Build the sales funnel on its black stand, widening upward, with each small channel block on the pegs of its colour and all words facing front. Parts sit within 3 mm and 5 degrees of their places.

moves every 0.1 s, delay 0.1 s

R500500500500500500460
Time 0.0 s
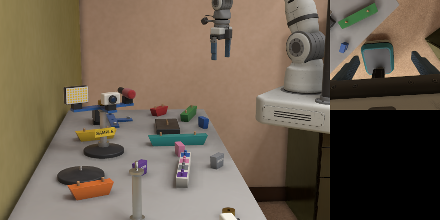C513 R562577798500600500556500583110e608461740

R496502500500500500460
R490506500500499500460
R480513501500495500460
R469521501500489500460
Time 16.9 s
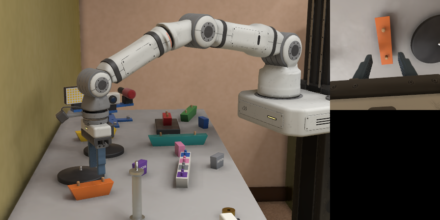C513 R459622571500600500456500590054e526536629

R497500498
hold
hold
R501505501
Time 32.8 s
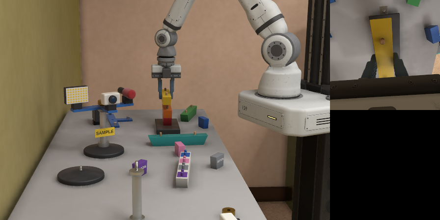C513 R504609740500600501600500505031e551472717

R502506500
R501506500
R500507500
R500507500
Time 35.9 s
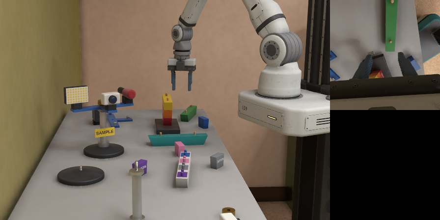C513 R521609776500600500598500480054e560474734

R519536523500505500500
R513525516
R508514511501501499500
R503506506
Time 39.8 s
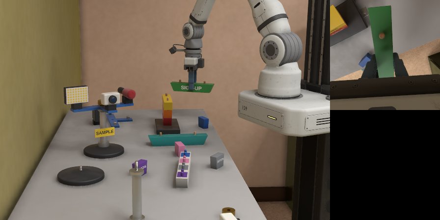C513 R531604770500600500521500598031e567469732

R497487481500455500500
R494489482500456500500
R491492481500456500500
R489494481499455500500
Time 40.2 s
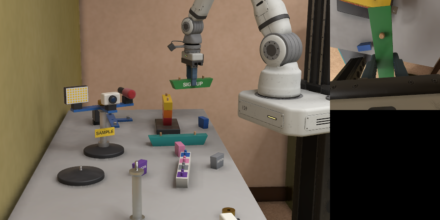C513 R529599763500600500457500590031e569465724

R488497482499455500500
R487498482500456500500
R486499479500457500500
R485500477500458500500
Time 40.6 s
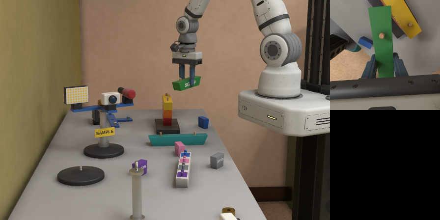C513 R524597755500600500411500545031e568464720

R484501474500464500500
R483501473500471500500
R486500477499482500500
R490500484499492501500
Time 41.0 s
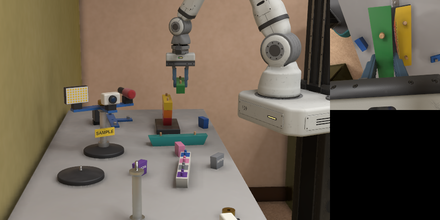C513 R518598745501600500400501502031e565464715

R495500493
R499500497500500500500
hold
hold
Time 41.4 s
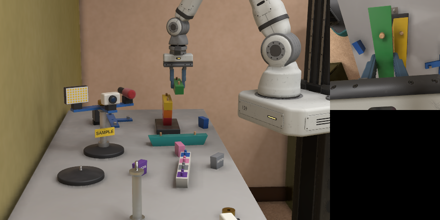C513 R515598740500600500400500494031e564464714

R496499501
R491500501
R485502500
R481503500
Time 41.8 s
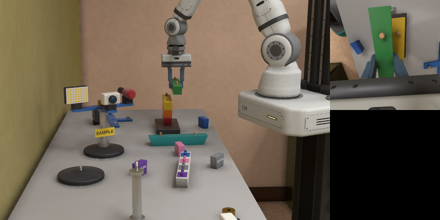C513 R513598741500600500400500495031e562465714

R482505499
R486505499
R491505500
R495505501
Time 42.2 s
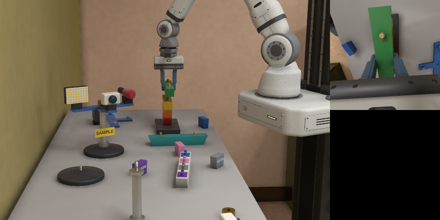C513 R506600740500600500400500495031e557468715

R498505500
R500506500
R501506500
R500507500
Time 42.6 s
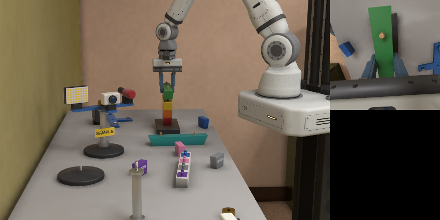C513 R505603740500600500400500495031e555469716

R500507500
R500505499
R501503500
R501501500
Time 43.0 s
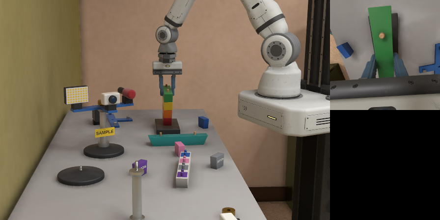C513 R505605740500600500400500495031e553471717

hold
hold
R500501500500500500517
hold
hold
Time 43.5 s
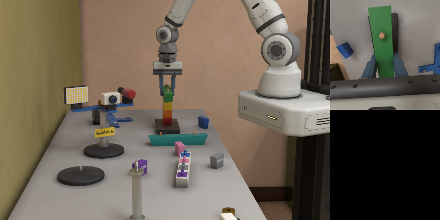C513 R505605740500600500400500495032e553470717

R500501500
hold
hold
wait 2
R500493500
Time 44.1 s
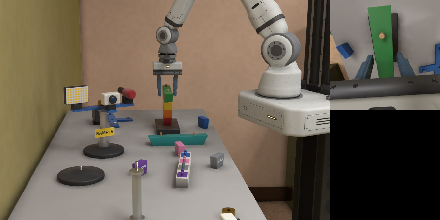C513 R505606740500600500400500495048e553471717

R500486499
R501482497
R501481492500501500506
R501481480500505500500
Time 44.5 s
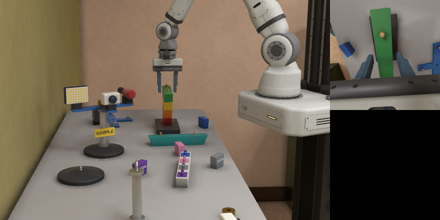C513 R505601740500600500400500495048e556468715

R501482468500511500500
R503484459500520500500
R504487456500528500500
R505493455499533500500
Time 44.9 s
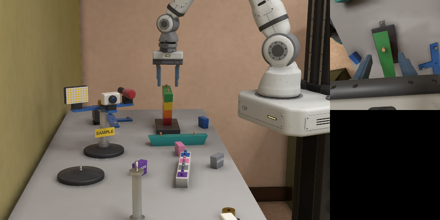C513 R506594728500600500401500511054e562464707

R507499456499535500500
R508508458499536500500
R510516461500536500500
R511524467500536500500
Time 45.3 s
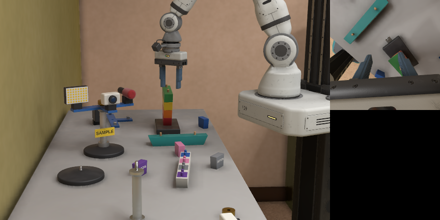C513 R509593709499600500418499557054e566461699

R511531472499535500500
R512537478499535500500
R512540481499534500500
R511540482499527500500
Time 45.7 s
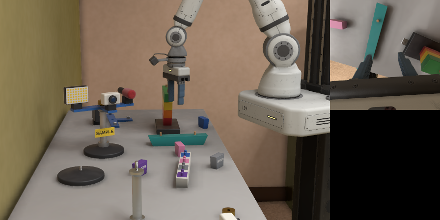C513 R513606697500600500457500590054e557465694

R510537482500519500500
R508528485500511500500
R506518488500505500500
R503508494
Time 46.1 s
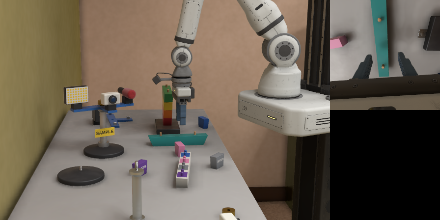C513 R518621690500600500486500599054e544473691

hold
hold
R498504500
R496511500500501500500
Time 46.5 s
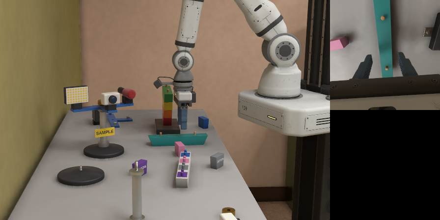C513 R518623688500600500487500599054e542474690

R495518500
R496522500
R498522500
R498519500500500500460
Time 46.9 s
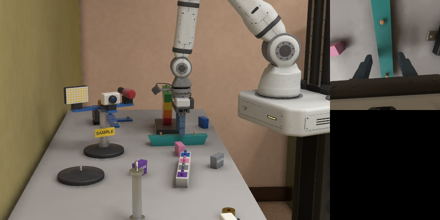C513 R517630688500600500488500599054e535480689

R499514500500500500460
R500509500500500500460
R501504500500500500460
R500501500500500501460
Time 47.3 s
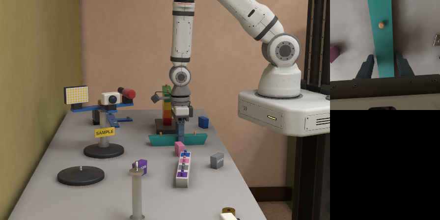C513 R516636688500600500488500599046e529485689

R500500500500500501467
hold
hold
hold
R500492500
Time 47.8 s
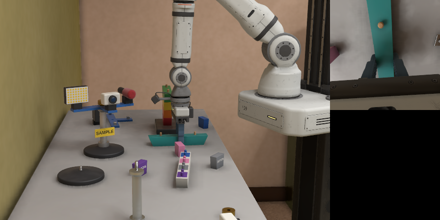C513 R516637688500600500488500599031e529485689

R499483501500501500500
R497470502500503500500
R495459503500506500500
R492451505500514500500
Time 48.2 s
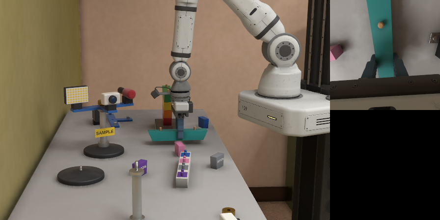C513 R516630689500600500490500599031e535480690

R490449508500523500500
R489451511500530500500
R491454514500533500500
R493457517500534500500
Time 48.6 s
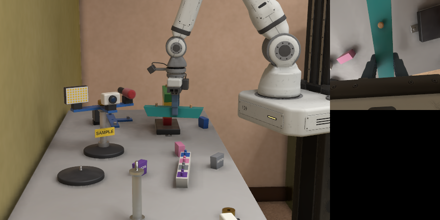C513 R512609692500600500520500598031e553467692

R496460521500535500500
R500465528500535500500
R504471534500535500500
R507480539500535500500
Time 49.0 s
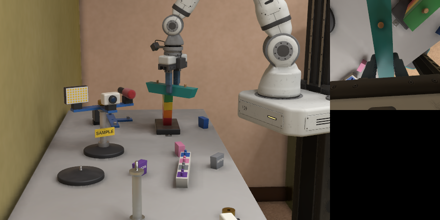C513 R510592701500600500565500576031e568460695

R510489543501534500500
R511498545501533500500
R510504547500532500500
R506507548500526499500
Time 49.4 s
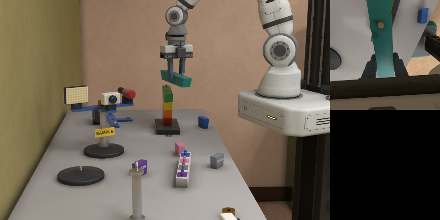C513 R514587718499600500594501534031e574459700

R503507546501518499500
R501505535501509500500
R500503523501504500500
R499501511
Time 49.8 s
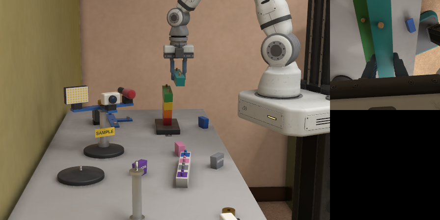C513 R516589736500600500600500506031e570461708

hold
hold
hold
R495500500
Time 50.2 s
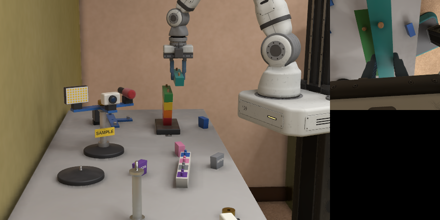C513 R515590739500600500600500505031e570461709

R490501500
R485502499
R482504498
R482504499
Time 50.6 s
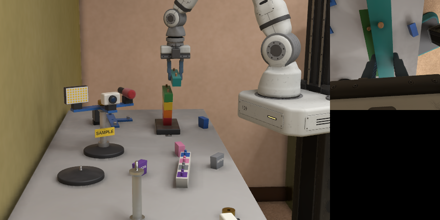C513 R512590739500600500600500505031e567462710

R485505499
R490505500
R496505500
R499505500
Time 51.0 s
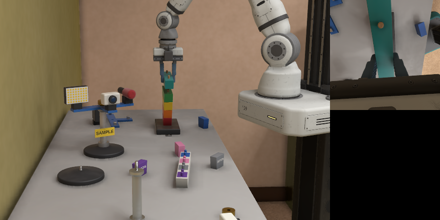C513 R505592739501600500600499505031e562465711

R500506500
R500507500
R500507500500499500500
R500506500
